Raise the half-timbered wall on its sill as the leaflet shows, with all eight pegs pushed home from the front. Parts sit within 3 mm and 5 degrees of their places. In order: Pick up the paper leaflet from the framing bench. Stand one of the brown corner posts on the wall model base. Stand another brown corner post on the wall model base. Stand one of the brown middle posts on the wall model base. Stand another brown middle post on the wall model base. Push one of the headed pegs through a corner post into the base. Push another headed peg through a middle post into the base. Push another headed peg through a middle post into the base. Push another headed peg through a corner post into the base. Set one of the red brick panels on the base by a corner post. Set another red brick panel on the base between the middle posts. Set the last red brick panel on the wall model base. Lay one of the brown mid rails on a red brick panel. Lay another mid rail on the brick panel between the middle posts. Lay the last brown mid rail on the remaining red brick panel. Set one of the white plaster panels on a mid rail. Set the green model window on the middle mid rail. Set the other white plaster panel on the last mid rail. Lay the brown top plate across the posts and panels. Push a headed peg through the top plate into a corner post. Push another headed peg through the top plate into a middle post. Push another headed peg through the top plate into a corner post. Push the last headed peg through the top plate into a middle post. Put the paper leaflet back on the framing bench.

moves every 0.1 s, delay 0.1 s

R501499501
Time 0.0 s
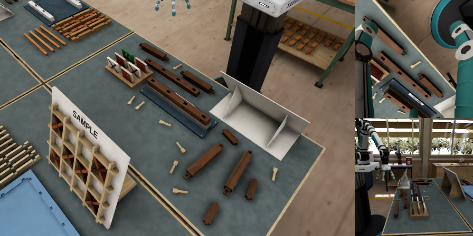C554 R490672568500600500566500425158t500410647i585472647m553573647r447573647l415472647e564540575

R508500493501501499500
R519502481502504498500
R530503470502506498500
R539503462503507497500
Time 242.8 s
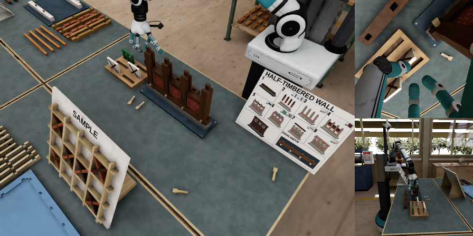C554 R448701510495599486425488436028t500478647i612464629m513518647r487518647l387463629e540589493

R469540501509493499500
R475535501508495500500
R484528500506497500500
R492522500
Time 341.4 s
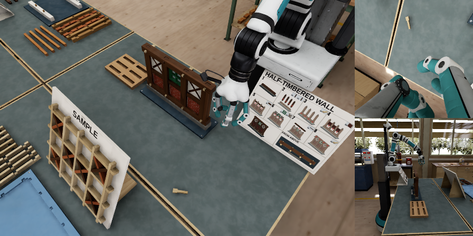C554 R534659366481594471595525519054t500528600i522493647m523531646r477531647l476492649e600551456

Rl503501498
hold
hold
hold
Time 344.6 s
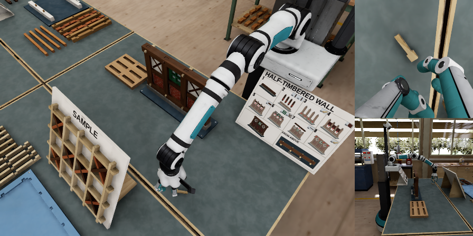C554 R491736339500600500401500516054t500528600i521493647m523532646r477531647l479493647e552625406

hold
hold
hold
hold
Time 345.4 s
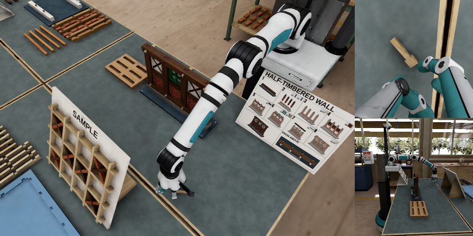C554 R491741338500600500401500516054t500528600i521493647m523531646r477531647l479493647e552631405

R501514501
R501510501
R500508501
R500505501
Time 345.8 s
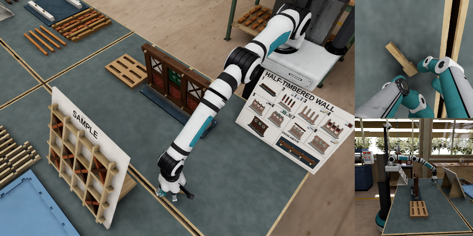C554 R491748338500600500401500516054t500528600i521493647m523531646r477531647l479493647e552637405

hold
hold
hold
hold
Ri494502500l506502500
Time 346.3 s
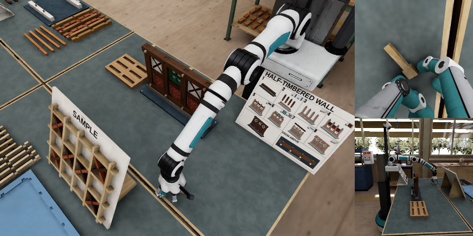C554 R491749338500600500401500516054t500528600i521493647m523531646r477531647l479493647e552638405

Ri491503497l510503497
Ri491503497l510503496
Ri490504495l511504494
Ri490503495l512504493
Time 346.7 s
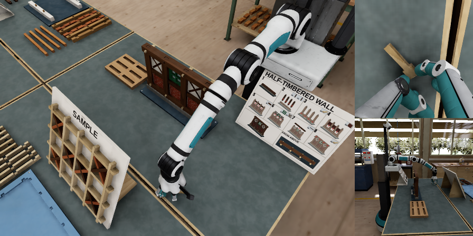C554 R491749338500600500401500516054t500528600i515495645m523531646r477531647l486496645e552638405

Ri490503494l512503493
Ri489502494l512502493
Rl512501493
hold
hold
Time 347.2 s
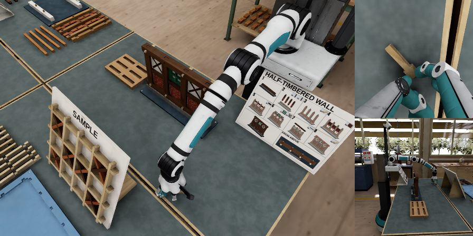C554 R491748338500600500401500516054t500528600i513497644m523531646r477531647l488498644e552638405

hold
R501487503
R503476505
R509478511
R516490519
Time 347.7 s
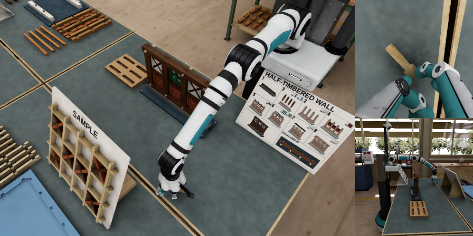C554 R491744338500600499401500516054t500528600i513498644m523531646r477531647l488498644e552632405

R521496524
R524498527
R524498528
R522499526
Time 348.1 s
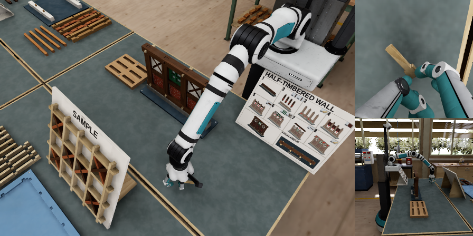C554 R500741348500600499401500516054t500528600i514498644m523532646r477531647l488498644e554615407

R516499519
R511499513
R506499507
hold
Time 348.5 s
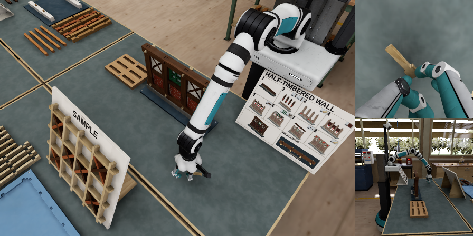C554 R507741356500600499401500516054t500528600i514498644m523532646r477531647l488498644e556606409

hold
hold
Rm506508500r494508500
Rm508511502r492511502
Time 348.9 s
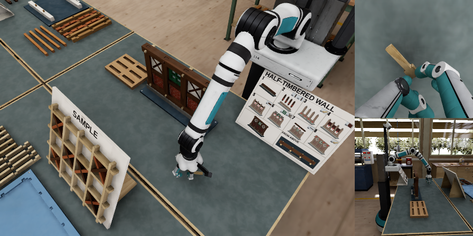C554 R508741356500600500401500516054t500528600i514498644m523532646r477532647l488498644e556605409

Rm508511502r492511502
Rm508511501r492511501
Rm509511500r492511500
Rm509511500r492511500
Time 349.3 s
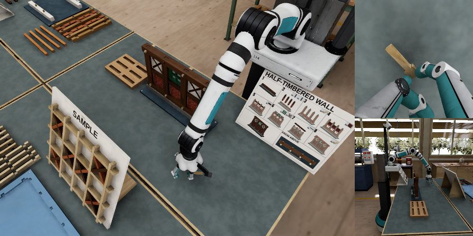C554 R508741356500600500401500516076t500528600i514498644m532545648r467545648l488498644e556605409

Rm508511499r492511499
Rm508512498r492511498
Rm508512498r492511498
Rm508511497r492511497
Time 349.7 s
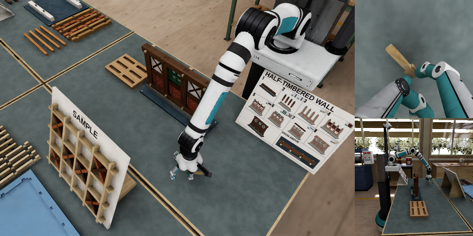C554 R508741356500600500401500516099t500528600i514498644m543559647r458558647l488498644e556605409

hold
hold
R496486512501505500500
R492471523502510499500
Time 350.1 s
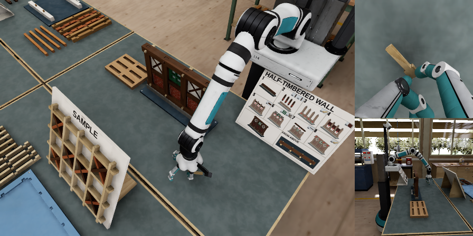C554 R508741357500600500401500517113t500528600i514498645m549567645r451567645l489498644e556605409

R489459530502514499500
R487453533503516500500
R485449534503516501500
R485449534502516501500
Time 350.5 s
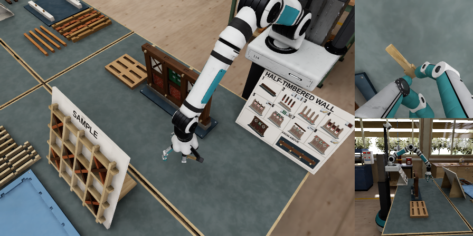C554 R502723370500600503407499538113t500528600i514498645m549568645r451567645l489498644e556592418

R487449534502517501500
R487449535502518502500
R488450537502518502500
R490452539502518502500
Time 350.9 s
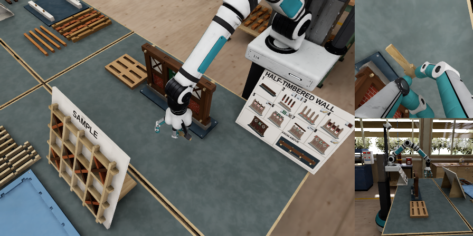C554 R497700385499600505421496561114t500528600i514498645m549568645r451567645l489498644e561577430

R492454541501519502500
R494456544501520501500
R496459548500521501500
R498463550500522501500
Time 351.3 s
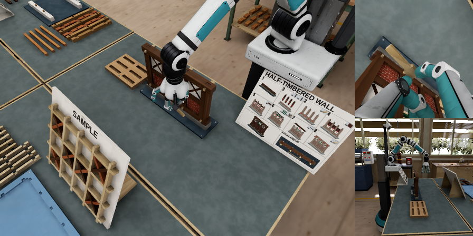C554 R493681403498600506442494581114t500528600i514498645m549568645r451567645l489498644e568566443

R501468553500523501500
R503473556500524501500
R506478558499525501500
R509483559499525500500
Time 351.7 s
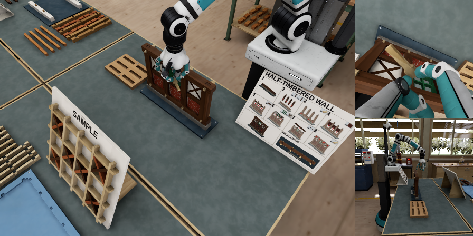C554 R494668427498600505474494596114t500528600i514498645m549568645r451567645l489498644e577557456

R511489560499526500500
R512494561499527500500
R513500561499528500500
R514505560499529500500
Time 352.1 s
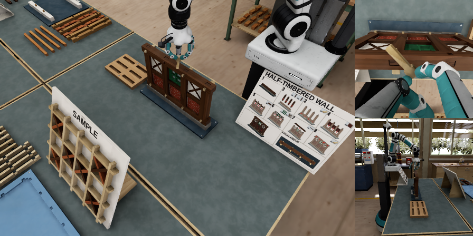C554 R499664453499600503515497599114t500528600i514498645m549568645r451567645l489498644e587553466

R514513558499530501500
R512521556499530502500
R506529548500528502500
R500531536500524502500
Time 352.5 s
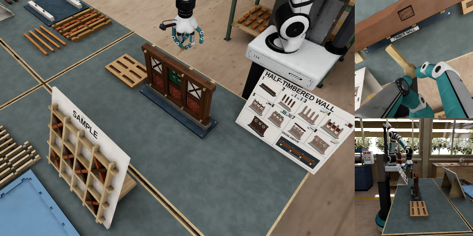C554 R505671478498600500556501583113t500528600i514498645m549568645r451567645l489498644e590551471

R492521513500514502500
R487508494
R488501487501500500500
R492500490501500500500
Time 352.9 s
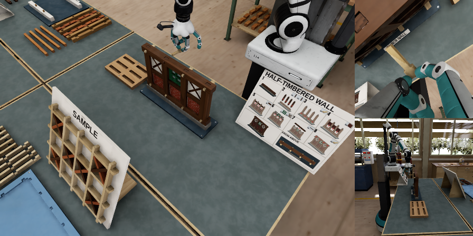C554 R501678482497600501570502571114t500528600i514498645m549568645r451567645l489498644e584553474

hold
R499499499
hold
hold
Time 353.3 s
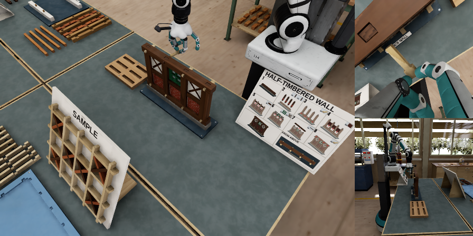C554 R499678480497600501570501571114t500528600i514498645m549568645r451567645l489498644e582554473

hold
hold
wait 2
R502500500
hold
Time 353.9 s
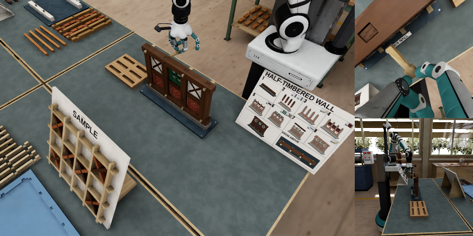C554 R499678480497600501570501571113t500528600i514498645m549568645r451567645l489498644e582554473

R501499500
hold
R499499499501500499500
R498498497502499497500
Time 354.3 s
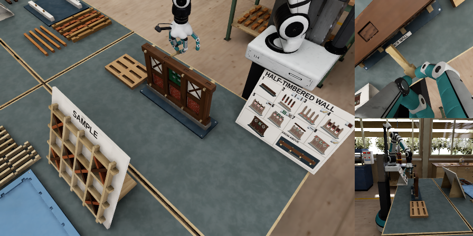C554 R499678480497600501570501571114t500528600i514498645m549568645r451567645l489498644e582554473

R497499496502499497500
R497499495502499498500
R495499494
R494499492500500499500
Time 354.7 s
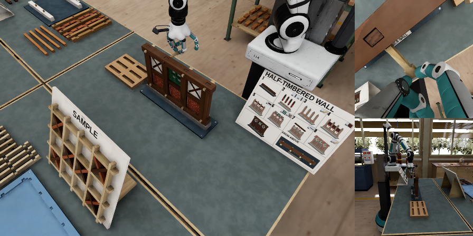C554 R498678478500600504569497572114t500528600i514498645m549568645r451567645l489498644e580555472

R493499491498500501500
R493499492494500506500
R493499493491500508500
R493499493491500508500
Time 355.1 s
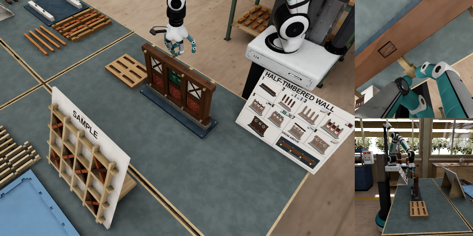C554 R494678474496600499569504572114t500528600i514498645m549568645r451567645l489498644e579555472

R493500492494500506500
R494499493497500503500
R495499494
R497500496
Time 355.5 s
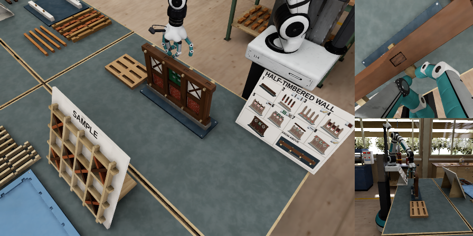C554 R491678470489599491568514572114t500528600i514498645m549568645r451567645l489498644e579555472

R499500498
R500499499
hold
hold
